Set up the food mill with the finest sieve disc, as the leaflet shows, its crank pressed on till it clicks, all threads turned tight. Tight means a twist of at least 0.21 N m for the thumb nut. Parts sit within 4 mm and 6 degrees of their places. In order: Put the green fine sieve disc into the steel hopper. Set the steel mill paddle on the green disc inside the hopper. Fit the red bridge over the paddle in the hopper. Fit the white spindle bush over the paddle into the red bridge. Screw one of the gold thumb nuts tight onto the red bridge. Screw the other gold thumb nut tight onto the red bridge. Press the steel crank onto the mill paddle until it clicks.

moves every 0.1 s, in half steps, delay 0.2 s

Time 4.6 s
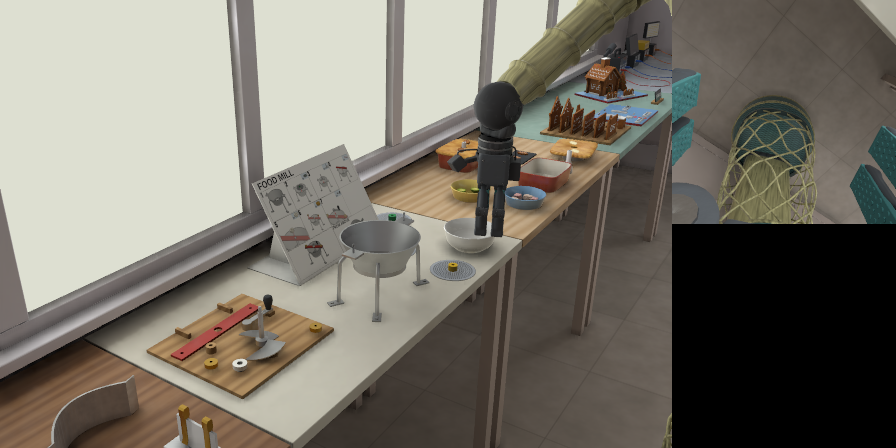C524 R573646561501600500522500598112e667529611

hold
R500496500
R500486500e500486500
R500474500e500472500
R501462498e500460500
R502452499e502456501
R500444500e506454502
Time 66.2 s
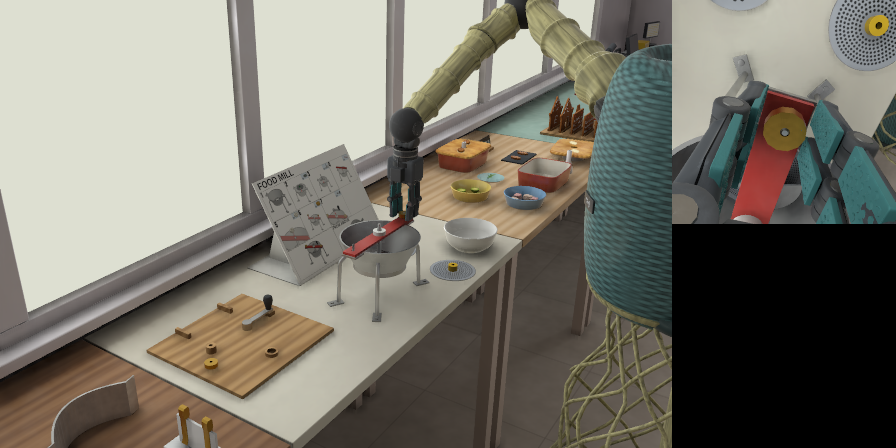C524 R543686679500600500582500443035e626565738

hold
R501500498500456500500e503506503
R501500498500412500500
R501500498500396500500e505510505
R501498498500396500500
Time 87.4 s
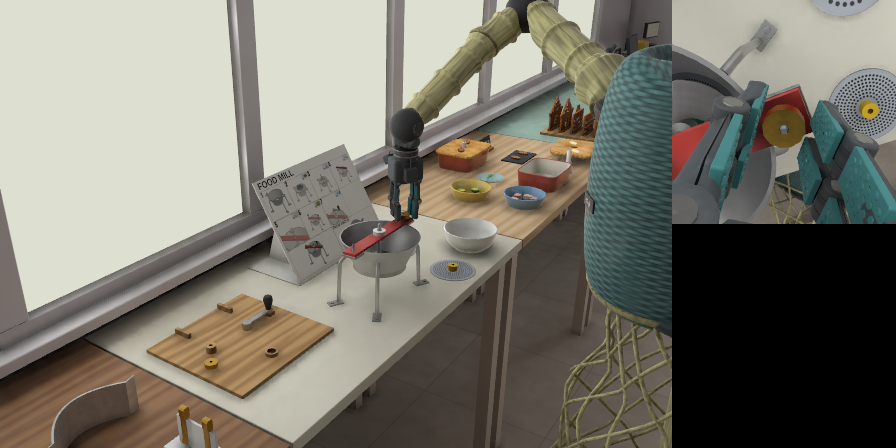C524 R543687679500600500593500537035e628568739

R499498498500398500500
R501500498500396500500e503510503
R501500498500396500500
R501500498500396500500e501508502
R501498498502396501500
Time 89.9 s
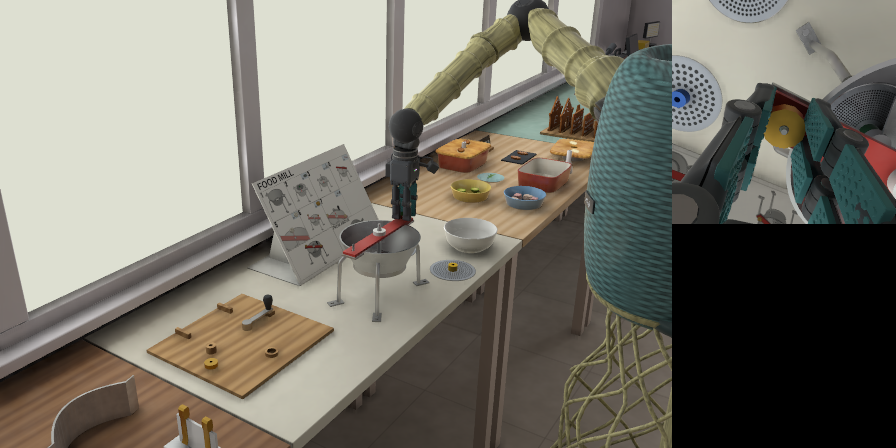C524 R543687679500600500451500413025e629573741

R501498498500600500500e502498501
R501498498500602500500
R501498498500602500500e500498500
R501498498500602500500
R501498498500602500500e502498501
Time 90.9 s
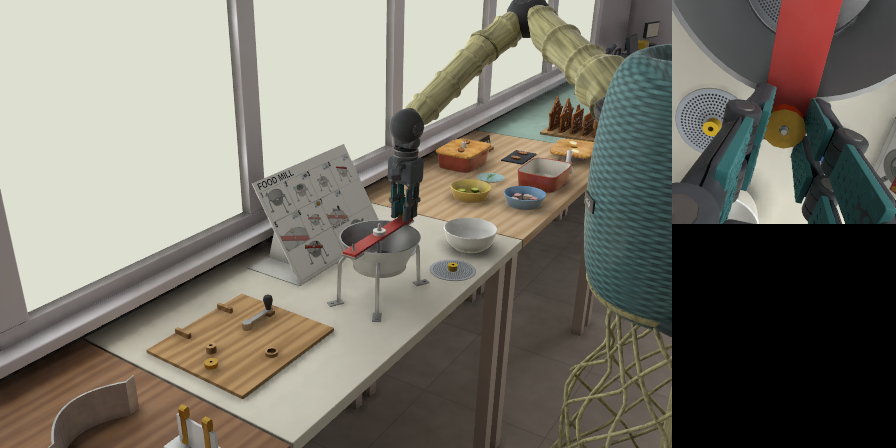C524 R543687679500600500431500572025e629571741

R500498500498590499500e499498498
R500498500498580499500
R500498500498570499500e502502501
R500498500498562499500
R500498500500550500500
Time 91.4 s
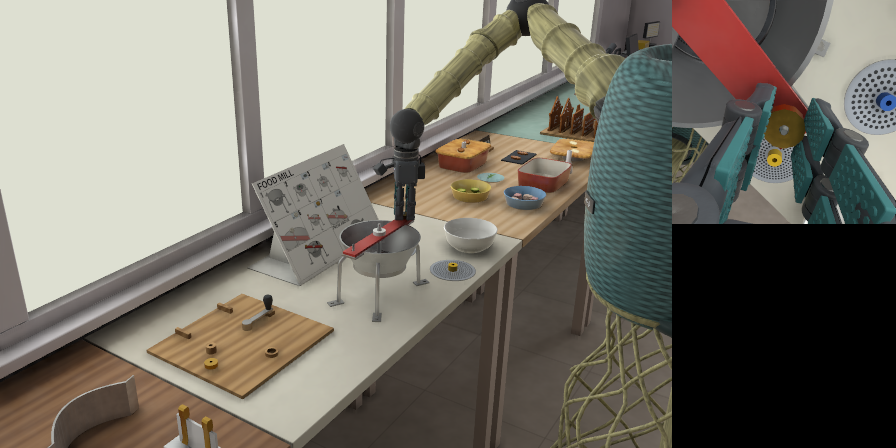C524 R543687679500600500505500600025e628570740

R500498500500542500500e500500500
R500498500500532500500
R500498500500524500500
hold
R500498500500504500500
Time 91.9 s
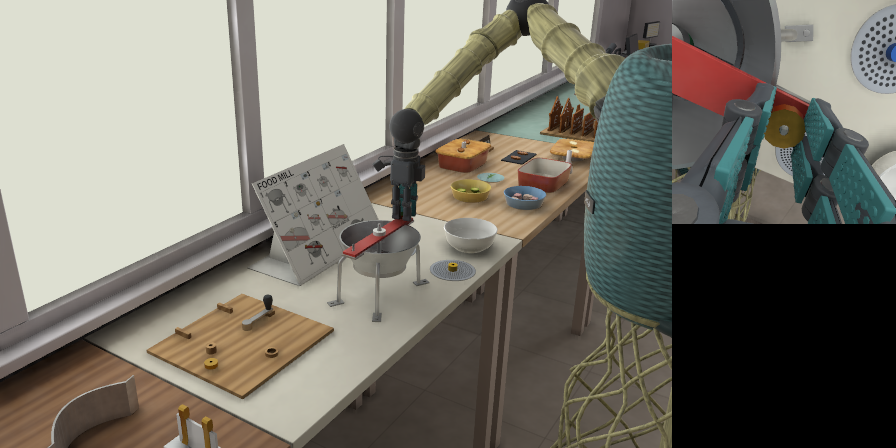C524 R543687679500600500544500590025e628569740

hold
hold
R500498500500522500500
R500498500500544500500e500500500
R500498500500548500500
R500498500500540500500
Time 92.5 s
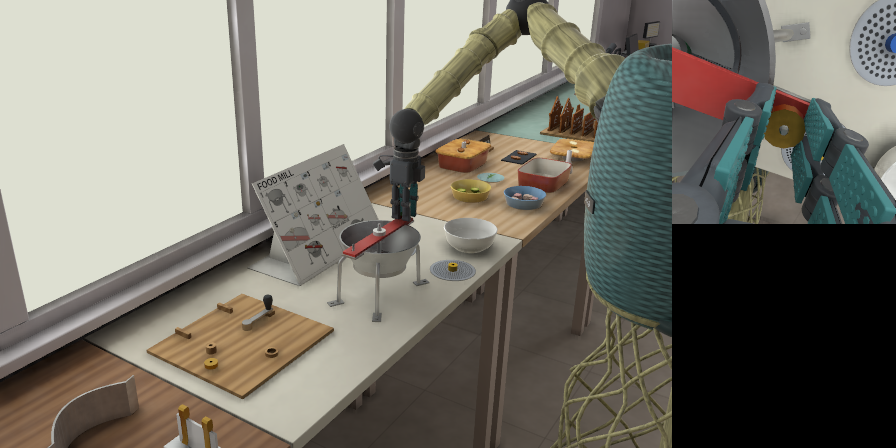C524 R543687679500600500549500587025e628569740

R500498500500524500500
hold
hold
R500498500500524500500e502504501
R500498500500544500500
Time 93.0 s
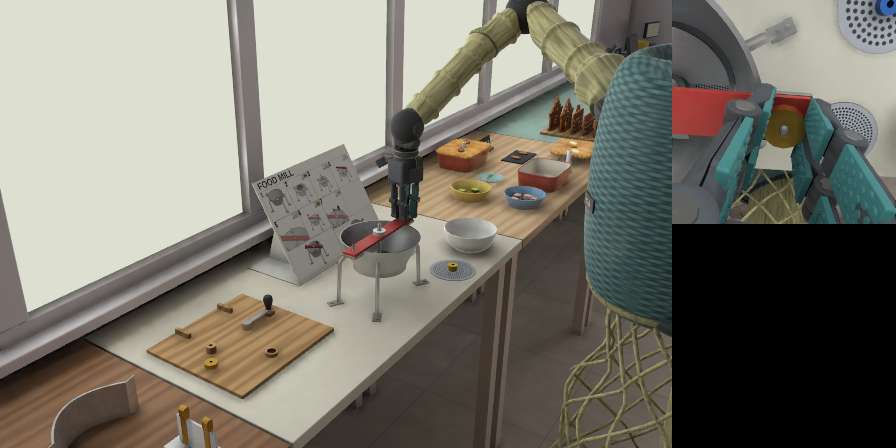C524 R543687679500600500574500567025e627568740

R500498500500540500500
R500498500500526500500
hold
hold
hold
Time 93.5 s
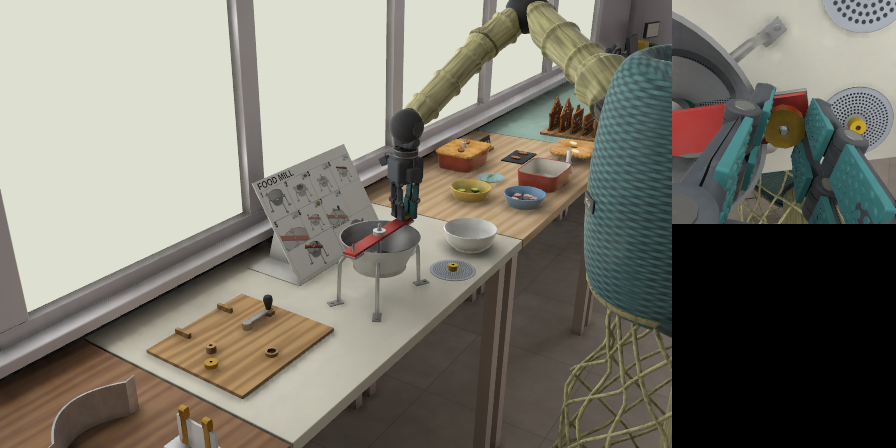C524 R543687679500600500587500549025e627568739

R501496498500500500518
hold
hold
R501498498
hold
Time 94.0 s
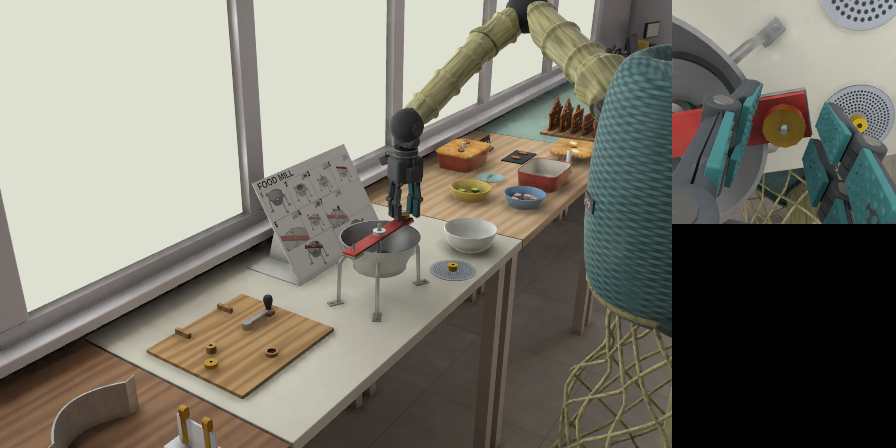C524 R543687679500600500589500546043e628568739

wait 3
R501482498e510500503
R499464498500498500500e516494502
R490462491500492500500e503488497
R476470483502484501500e479480488
R455476469500476500500
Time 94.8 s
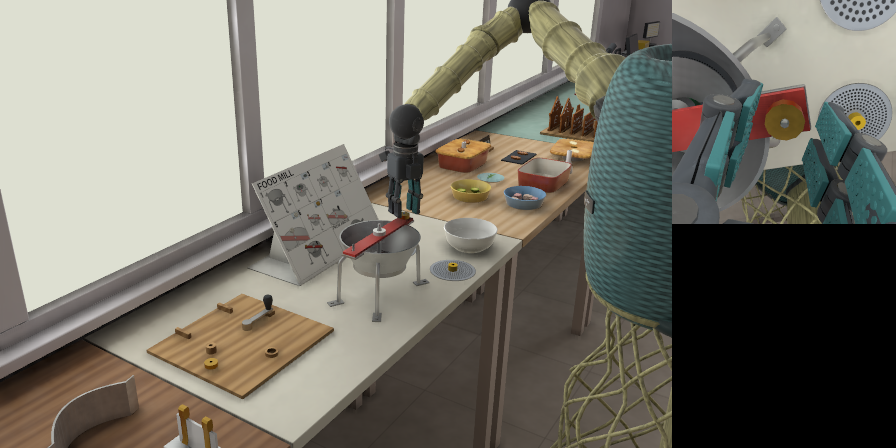C524 R542683679500600500588500547043e630567740

R438476456500468500500
R429480449500464500500
R428484445500462500500e413472453
R428488445500462500500e415484453
R428492445499462502500e421488455
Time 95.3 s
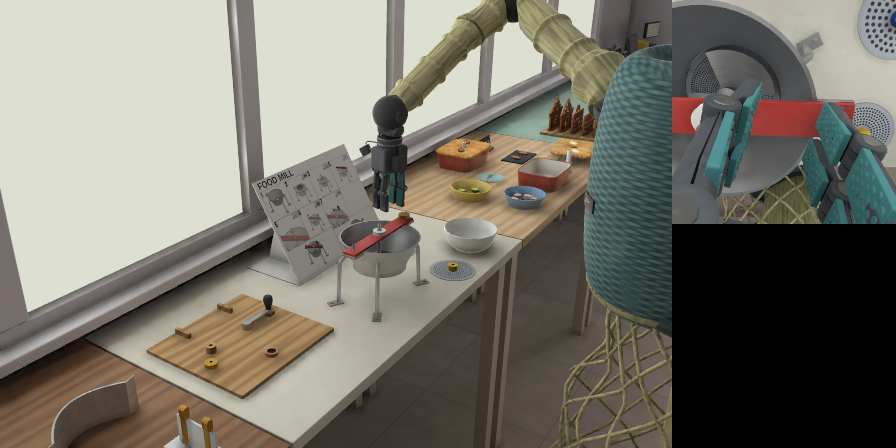C524 R532677672500600500577500564043e615558732

R429496443499462502500e424492454
R431500441499464502500e426498452
R431502441499464502500e428504453
R431504441499462502500e429508451
R431508441499462502500e429510449
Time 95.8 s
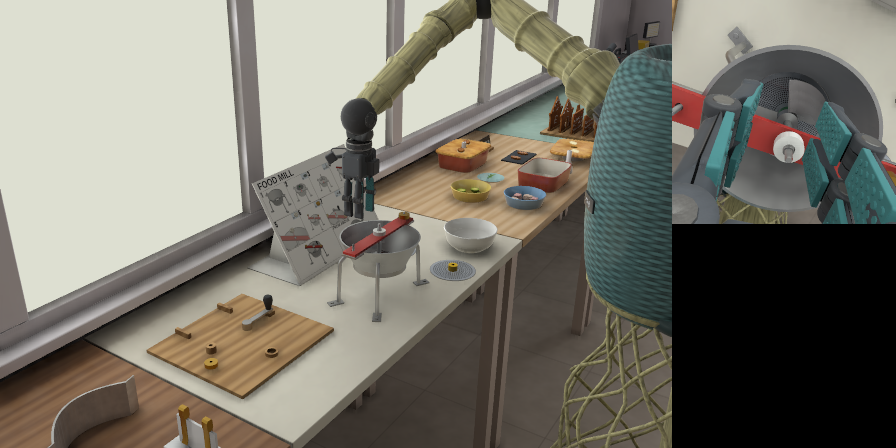C524 R510675655500600500547500588043e593555719

R434510440500462500500e431516450
R434512440500462500500e435520451
R434514438499462502500e437522449
R436516439499464502500e440524448
R436518439499464502500e440528446
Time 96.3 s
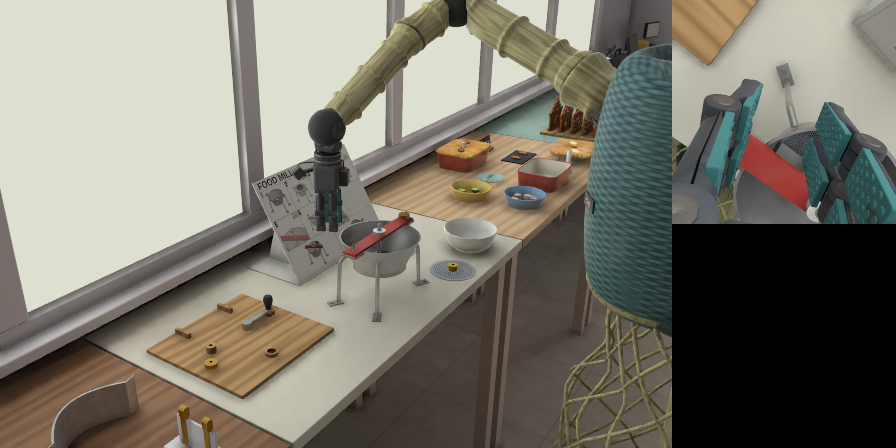C524 R494677641501600500517500599043e573559705

R438522439499462502500e442534446
R438524439499462502500e445534445
R438526439499464502500e446536441
R440526440501464502500e448538440
R441528438501462502500e452542441
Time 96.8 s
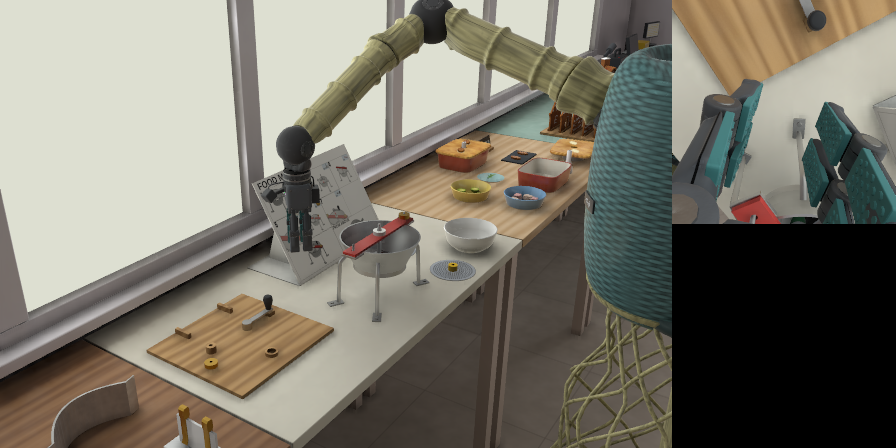C524 R477682624501600500482500598043e557567690

R441530438499462502500e453546439
R442534440499462502500e455548438
R444536441499462502500e460548437
R446536441501464502500e462552435
R446538439501464502500
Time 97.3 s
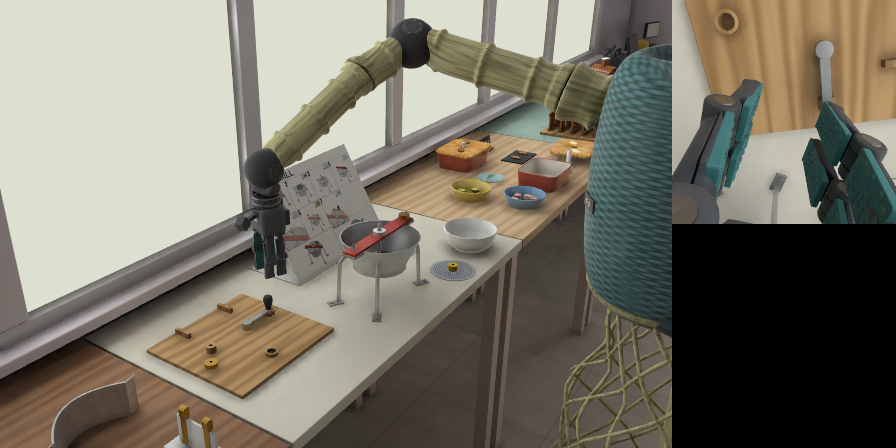C524 R459691606501600500447501585043e543579673

R446540439501462502500
R446542439499462502500
R450544440499462502500
R452546443501464502500
R452546443501464502500e481570420
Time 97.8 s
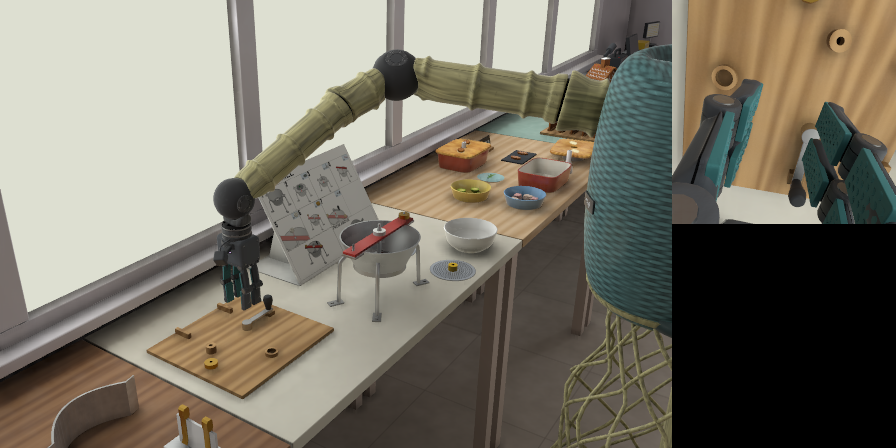C524 R445702589501600500421501561043e533594653

R454548443501464502500
R462546452501468502500
R469540462501474502500
R478526475499480502500
R486518484499488502500
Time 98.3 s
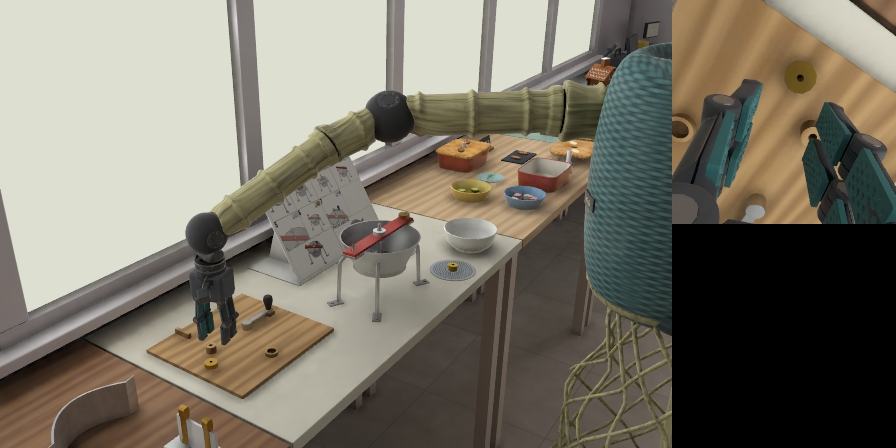C524 R433715574501600500405501532043e529612631

R493510494501494502500
hold
hold
hold
R499498502
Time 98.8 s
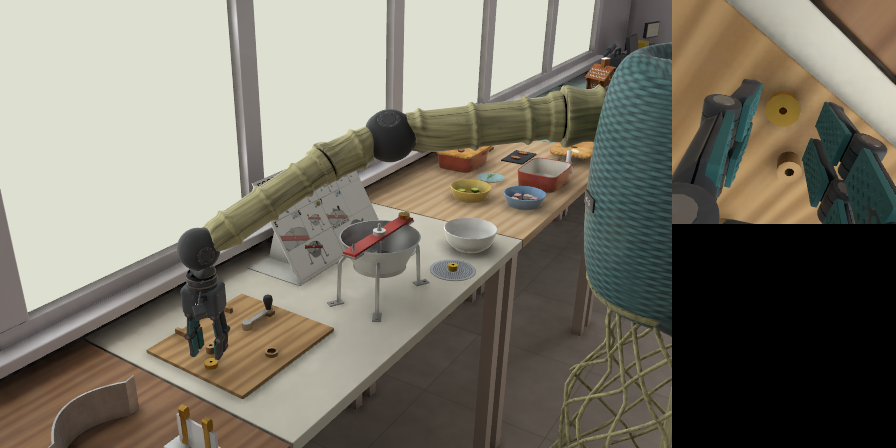C524 R430719569500600500402500521043e529618623

R498498501
R497498503
hold
hold
hold
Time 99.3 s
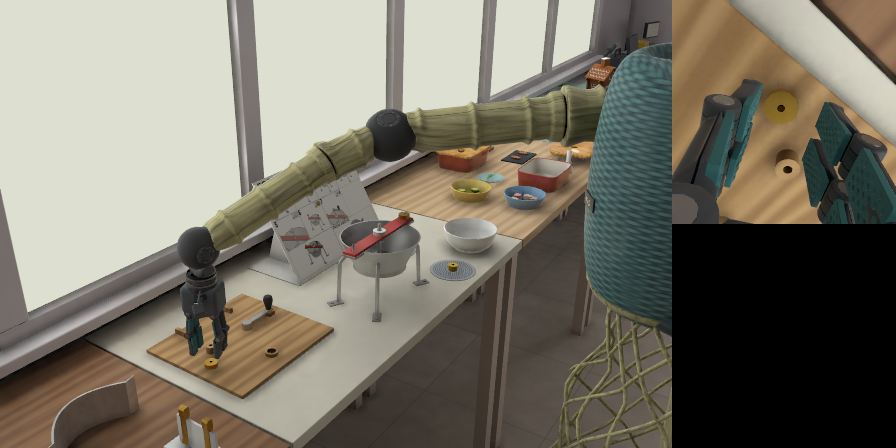C524 R429719570500600500402500522043e529618623

R501508498500494500500
R503520497500488500500
R503530497500488500500
R503534497500492500500
R501530498
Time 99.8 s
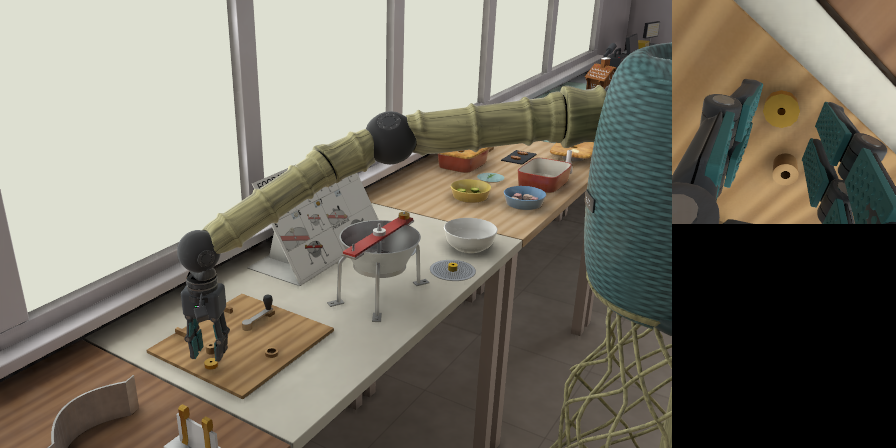C524 R429722570500600500401500516043e529619622

R500520500500498500471
R501512498
R501506498
hold
R500502500
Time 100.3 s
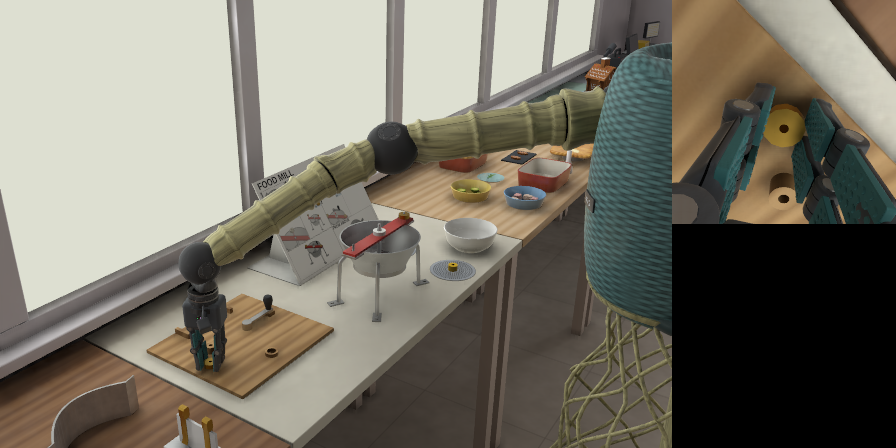C524 R429728569501600500401501513026e529624619

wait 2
R502478501e498486516
R503454503500496500500e496468530
R507438506500482500500e497452539
R515436513500470500500e496448545
R522440517500464500500
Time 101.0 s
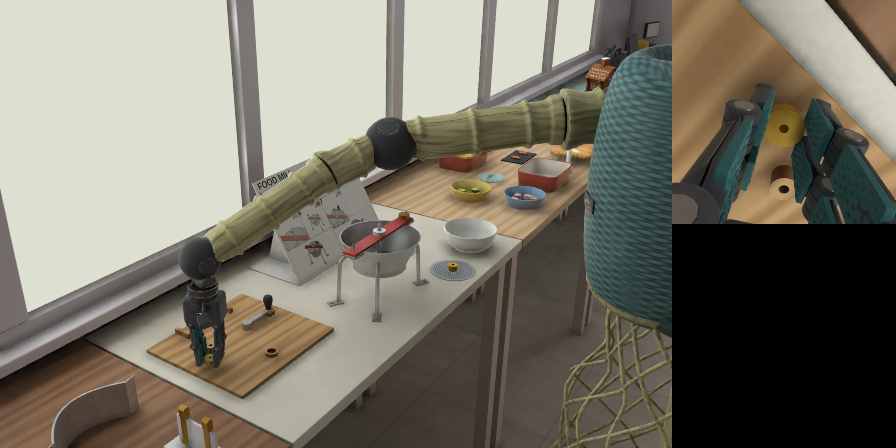C524 R430725569500600500401500513025e529621623

R527444522499464498500
R533450524499464498500
R534452526501462498500
R538456529501462498500e512458561
R541460532501464498500e515466566
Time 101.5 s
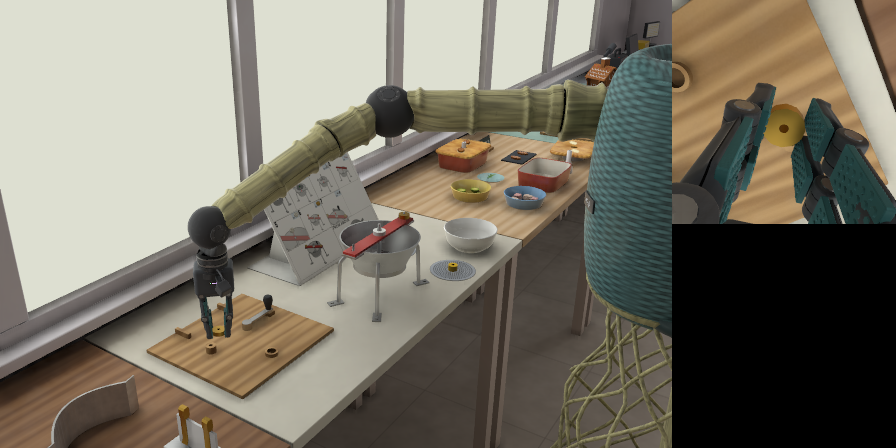C524 R436708574500600500402500481025e529606637

R542464535500464500500
R542464535500464500500
R545466533501462498500
R547470534501462498500
R546472536501464498500e523478560
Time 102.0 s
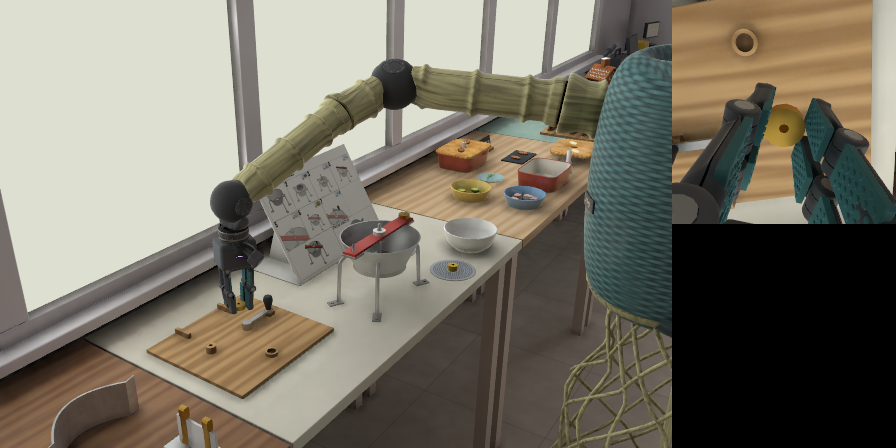C524 R446697583499600500414499449025e534595654

R546474538501464498500e524484561
R546476538501464498500
R548476536501464498500
R550476537501464498500
R550480537501462498500
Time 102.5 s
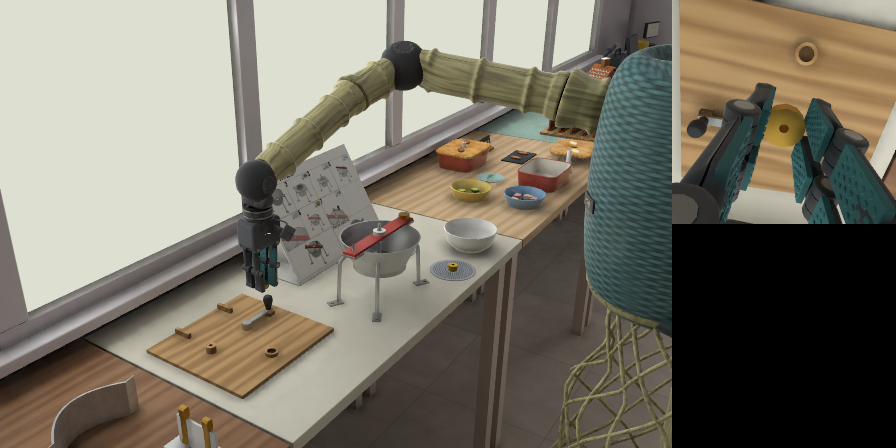C524 R458690593499600500436500423025e540588670

R547482538501462498500e530490554
R547482538501464498500e532492555
R549482539501464498500e536488556
R550482537500464500500e535488551
R550484537500464500500e537492552
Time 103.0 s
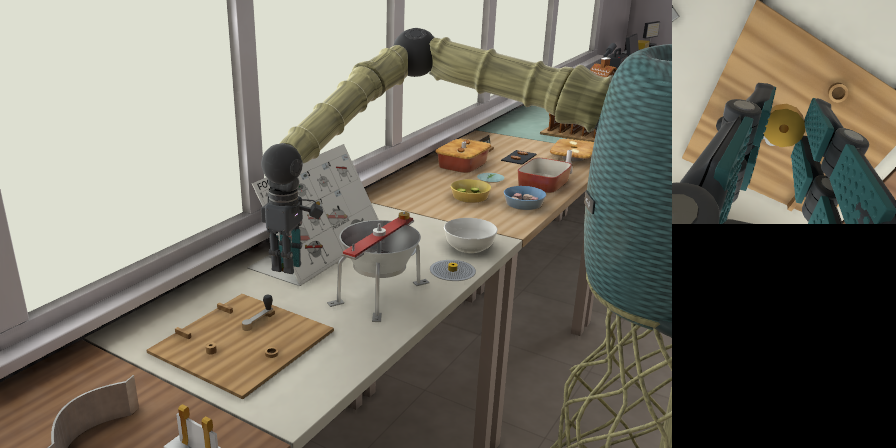C524 R472685603500600500466500406025e549584685

R549486539501464498500e538492550
R549486539501464498500e538492548
R549488539501464498500e540494549
R549488539501464498500e539500546
R549488539501464498500
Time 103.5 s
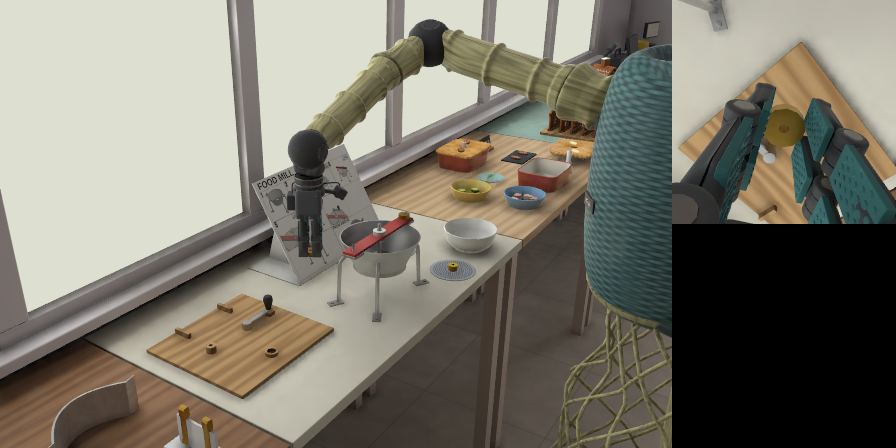C524 R485680613500600500500500400025e559581699

R549490539500464500500
R552492537500462500500
R552492537501462498500
R548494536501466498500e544506542
R543496533501470498500e541510539
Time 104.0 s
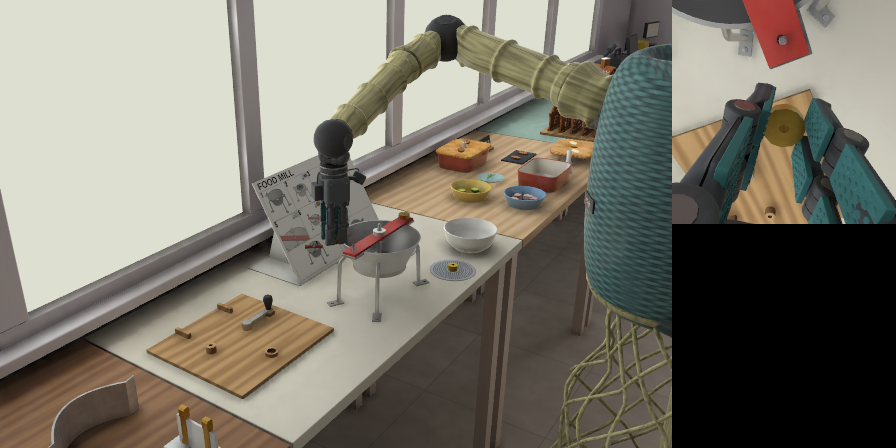C524 R498678624499600500534500406025e571580712

R536500527501474498500
R526500520500480500500
R518502511500488500500
R509502505
R502500501502498499500
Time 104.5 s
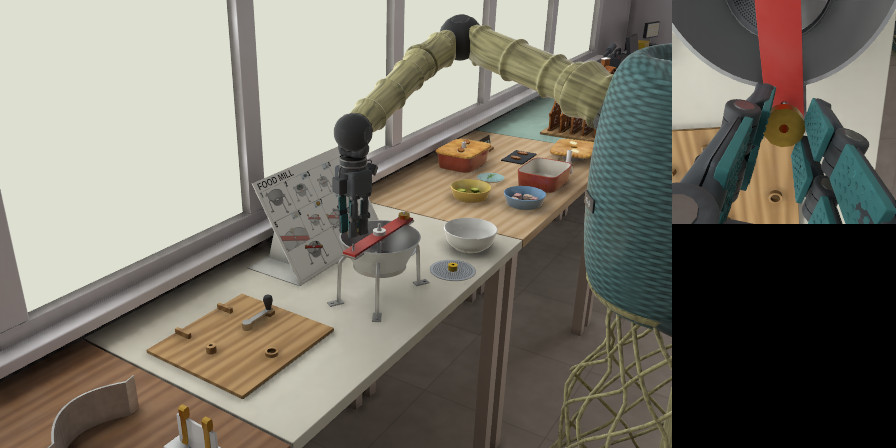C524 R509677632500600500558500418025e581582721

hold
R501500498500500500500
hold
R501500498
R492508492
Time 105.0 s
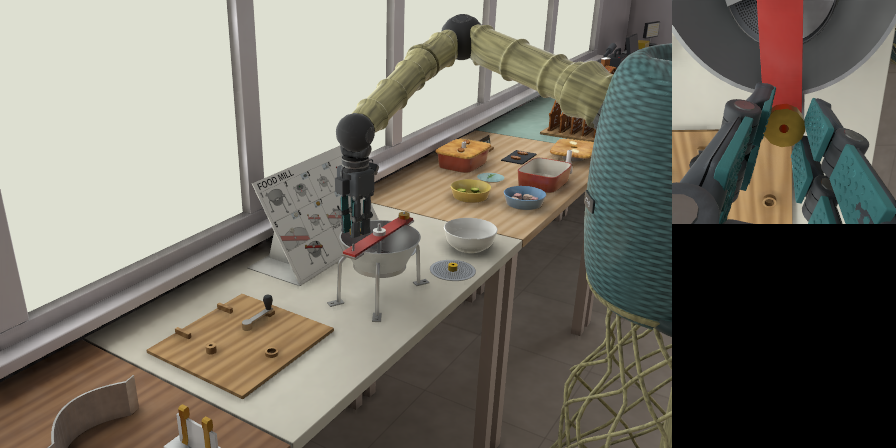C524 R510677633500600501560500420025e582581722

R487518486
R491522487
R495520495
R499514498
R500510500
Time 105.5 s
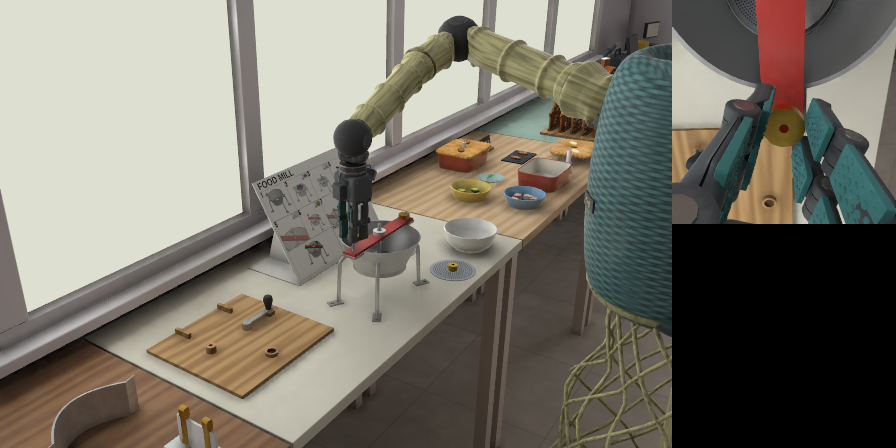C524 R508681631501600500559500420025e579582720

R500508500
hold
hold
R501498498
Re501508502
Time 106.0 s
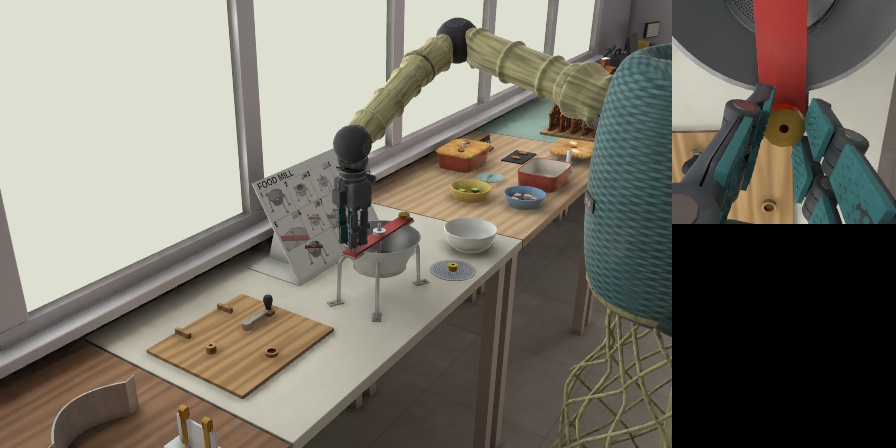C524 R508684631500600500559500420025e578583719

R501504498
R500510500
R500510500
R501510498500506500500
R501506498500544500500
R498502499499584502500e500498500
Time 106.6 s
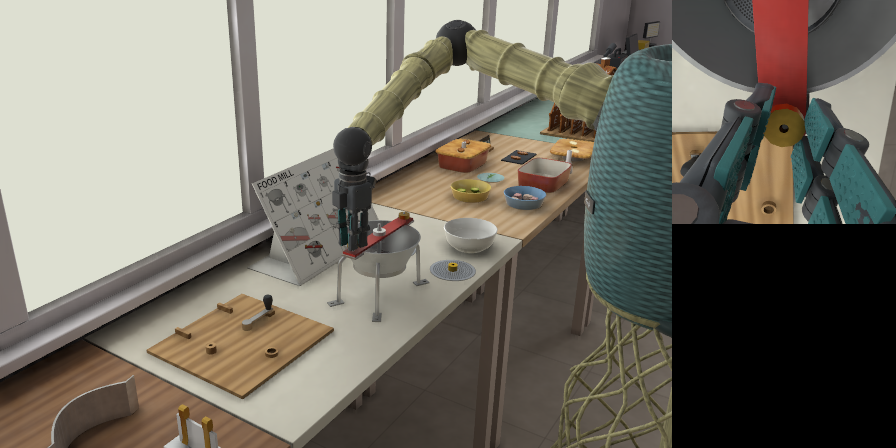C524 R508685631500600500559500420025e578585719

R498502499499602502500
R498502499500606500500e500498500
R498502499500606500500
R498500499500606500500e500498500
R498500499500606500500
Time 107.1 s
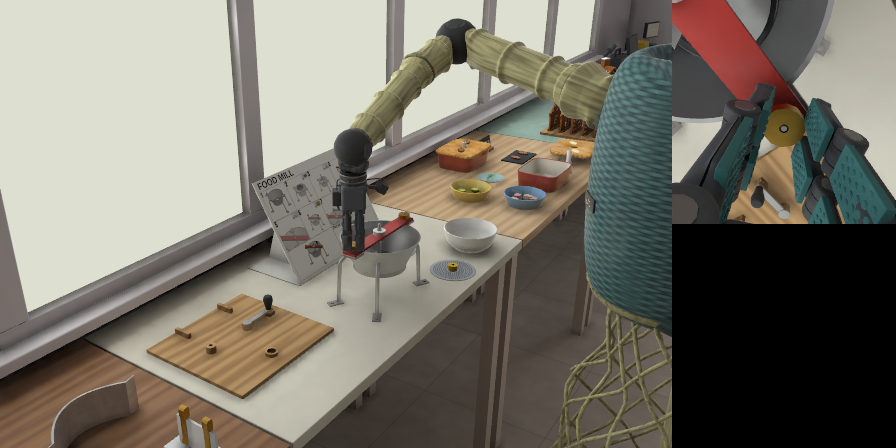C524 R508686631500600500494500400025e578584719

R498500499499606502500e502496501
R498500499500608500500e500500500
R498500499500608500500
R498500499499606502500e499498498
R498500499500606500500
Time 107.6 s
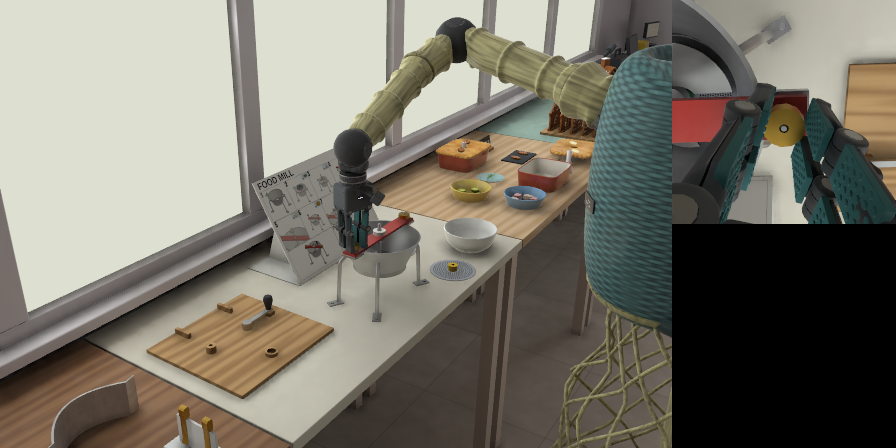C524 R508686631500600500413500450025e578583719

R498500499500606500500e499496498
R498500499499606502500
R498500499499606502500e502496501
R498500499500606500500
R498500499500606500500e499496498
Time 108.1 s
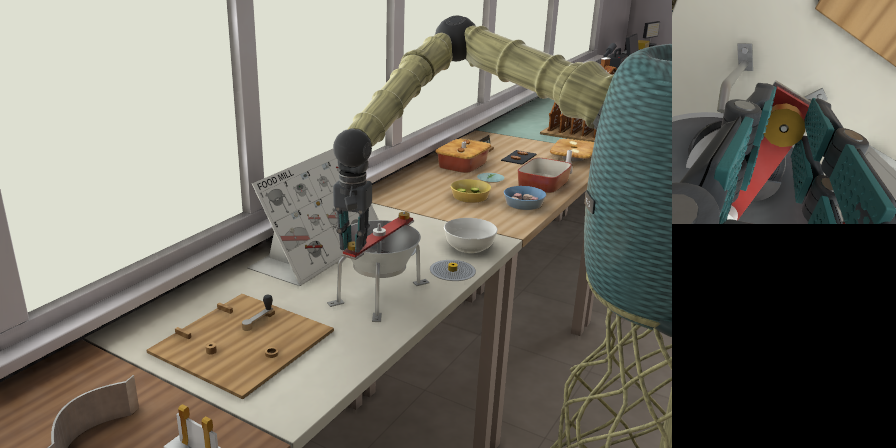C524 R508686631500600500410500544025e578581718

R498500499500606500500
R498500499500606500500e499496498
R498500499500608500500
R498500499500608500500e500498500
R498500499500606500500
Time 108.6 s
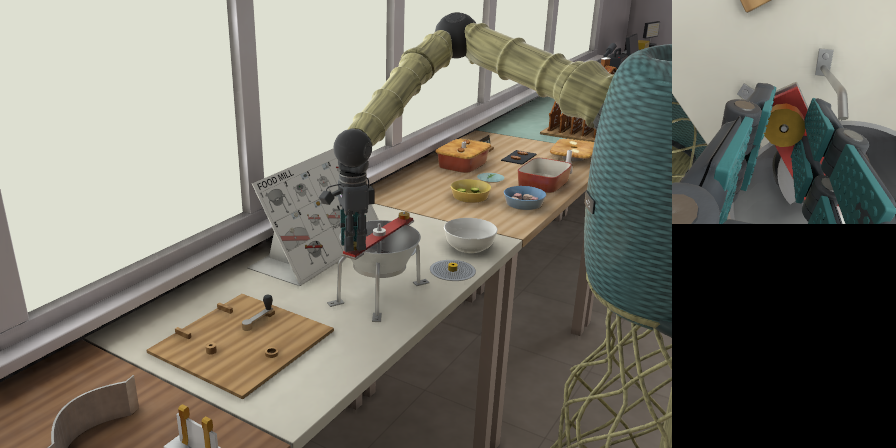C524 R508686631500600500486500599025e577580717

R498500499500606500500e499494498
R498500499500606500500
R498500499499606502500e501494498
R498500499499606502500
R498500499500606500500e499496498
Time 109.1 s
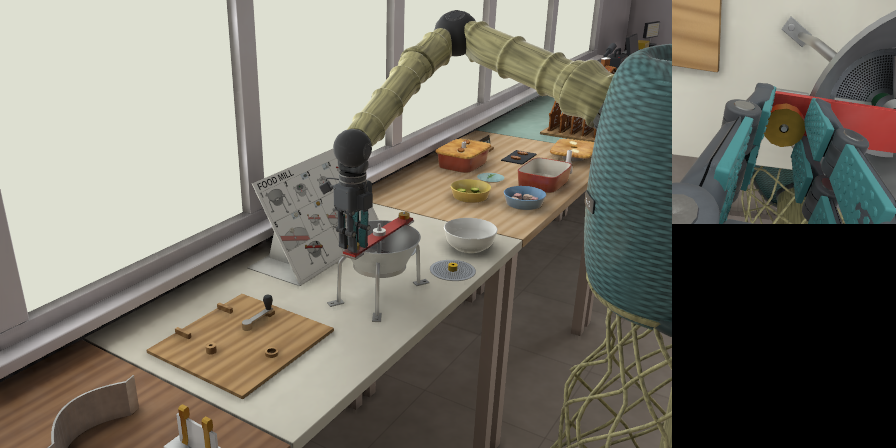C524 R508686631500600500575500566025e577578716

R498500499500602500500
R498500499499578502500e502496501
R498500499499550502510
R498500499500528500500
R498500499500514500500
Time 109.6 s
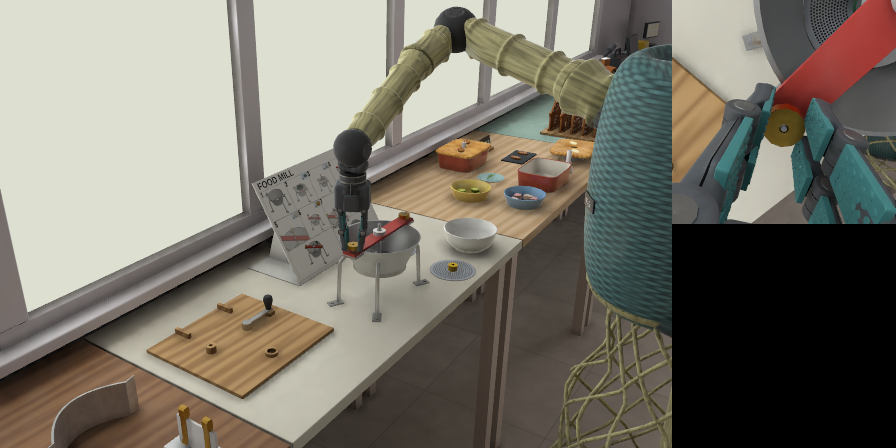C524 R508686631500600500598500482025e576576716

R501500498500506500500
hold
hold
hold
hold
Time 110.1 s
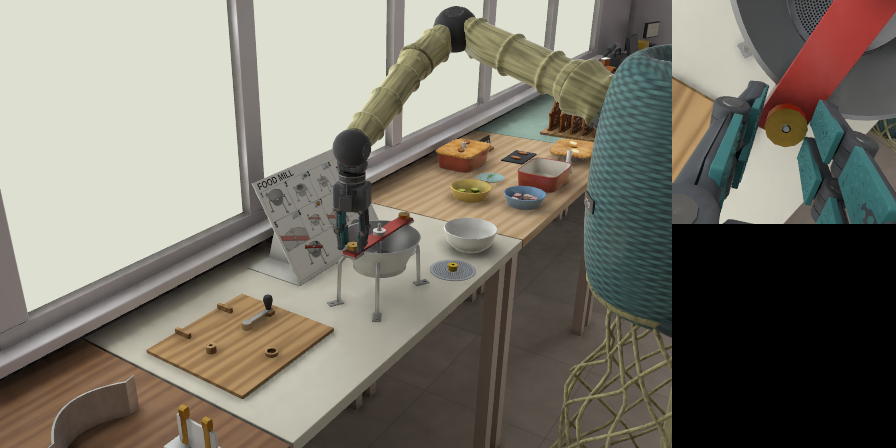C524 R508686631500600500595500468035e576575715

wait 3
R503500497
hold
hold
R501500498
hold
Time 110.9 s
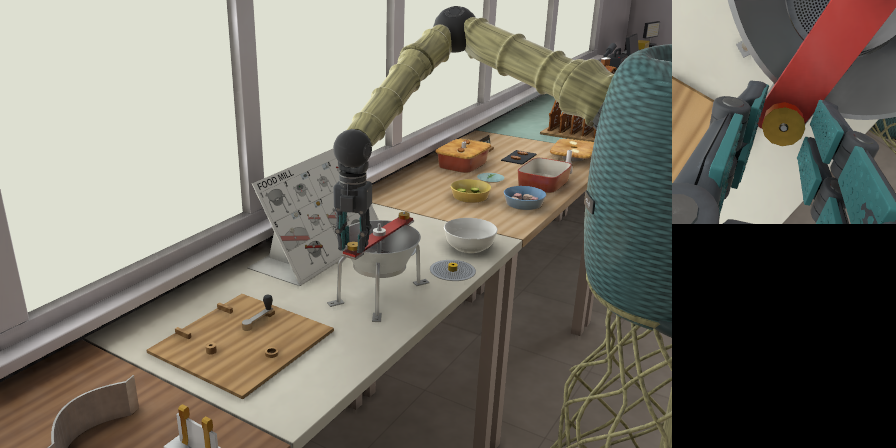C524 R508686630500600500595500468035e576575715

R501500498500494500500
R501500498500456500500e501510504
R501498498500416500500
R500500500500398500500e503508505
R500498500499396502500
R500500500500394500500e501512504
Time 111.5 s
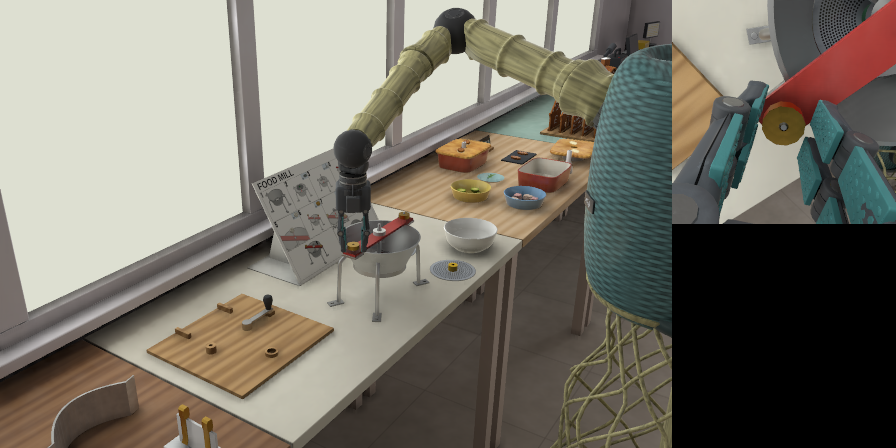C524 R508686630501600500600499499035e576577716

R501498498502394501500
R501500498500394500500e501510504
R501500498500394500500
R500500500500394500500e503510505
R501498498500394500500
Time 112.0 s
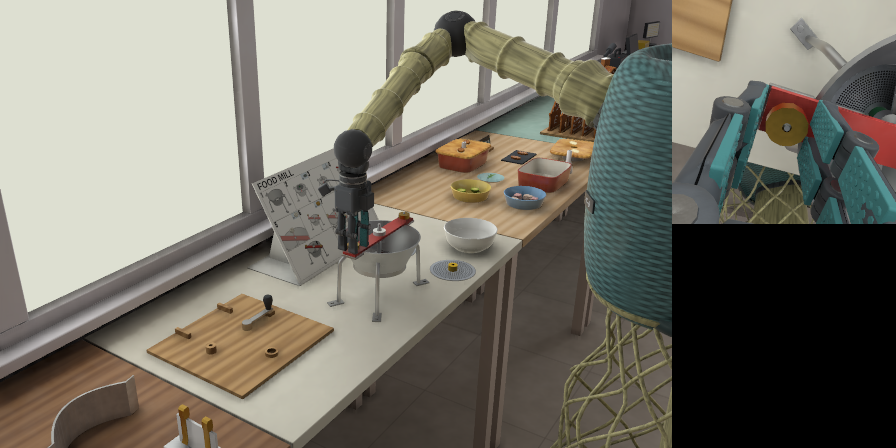C524 R508686630500600500548500588035e577578717

R501500498500394500500e503506505
R501498498502394501500e501508504
R502500501502396501500
R500500500500394500500e501506502
R501500498500394500500
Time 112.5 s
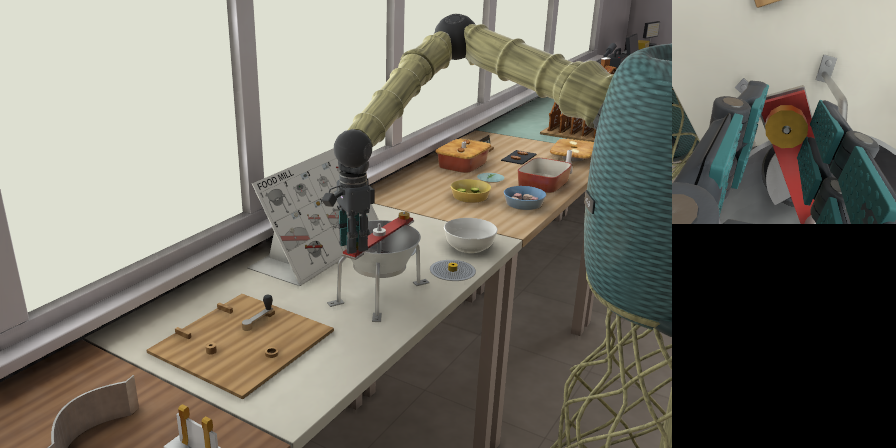C524 R508686630500600500454500589035e577581717

R501500498500394500500e501508502
R501498498500394500500
R500500500500394500500e503506505
R500498500502394501500e499508502
R501500498502394501500
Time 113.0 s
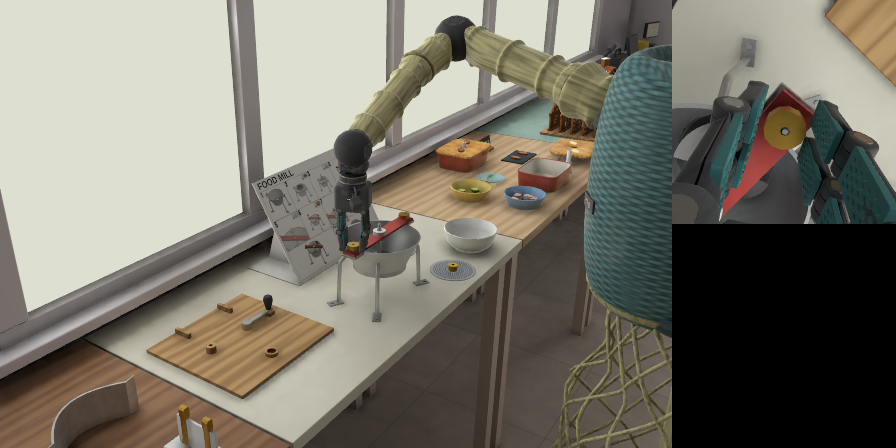C524 R508686630500600500401500511035e577582718

R501500498500394500500e501506502
R501498498500394500500
R500500500500396500500e503508505
R500498500500394500500
R500500500500394500500e501508502
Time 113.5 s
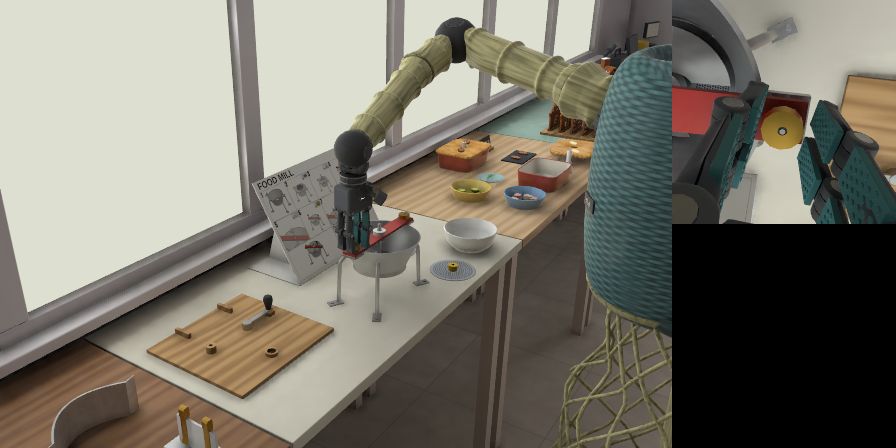C524 R508686630500600500436500424035e577583718

R501500498500394500500
R501500498500396500500e501508502
R501498498500418500500
R502500501500448500479
R500500500500472500500
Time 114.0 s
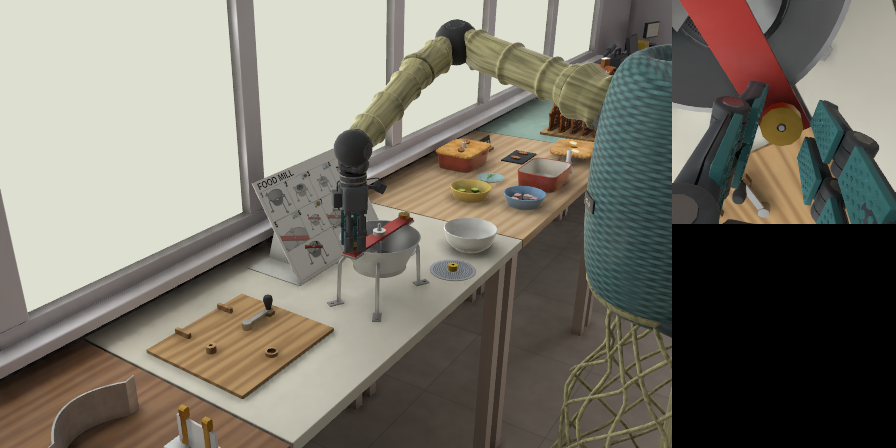C524 R508686630500600500525500403035e578584719

R501500498500486500500
R501498496500524500500e498506499
R501498496500570500500
R501498496500598500500e500496500
R501498496500606500500
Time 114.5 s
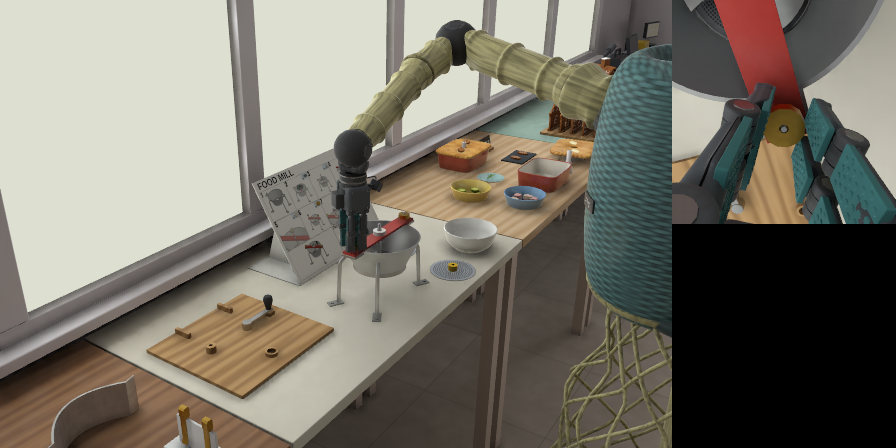C524 R508686631500600500537500407026e578585719

R501498496500606500500e500496500
R501498496500606500500
R501498496500608500500e500498500
R501498496500608500500
R501498496500608500500e500498500
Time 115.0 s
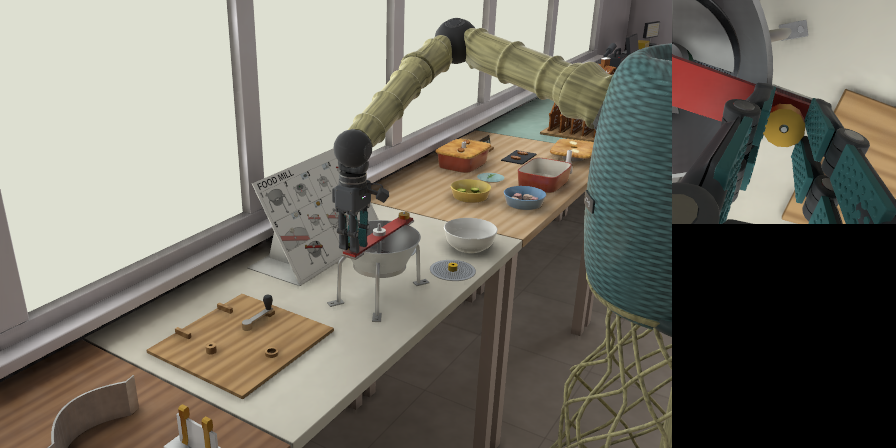C524 R508686631500600500447500415026e578583719

R501498496500606500500
R501498496499606502500e502494501
R501498496499608502500
R501498496498608499500e502494501
R501498496498606499500e500498500
